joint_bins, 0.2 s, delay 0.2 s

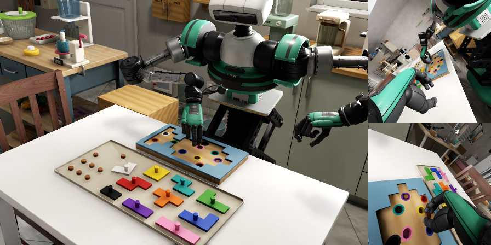R joints 75 41 -78 134 39 -78 58, 402 1 74, 0 0 -100, 85 53 0, 11, tips 14 33 124, 24 56 125, 7 62 125, -10 41 62, -22 39 56. L joints 87 115 -81 116 148 -75 -89, 322 365 164, 6 -28 -96, -18 94 -28, 26, tips 15 -26 124, 23 -67 125, 6 -67 125, -10 -40 67, -21 -39 60. Torso joints 174. Base. Camera 1394 571 737, -75 -47 -46, -55 84 3

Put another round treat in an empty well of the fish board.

124 116 121 126 117 122 136 0 128 128 128 128 128 128 128 128 128 128 128 128 128 128 128 128 128 128 128 128 128 128 69 128 128 128 128 128 128 128 128 128 128 128 128 128 128 128 128 128 128 128
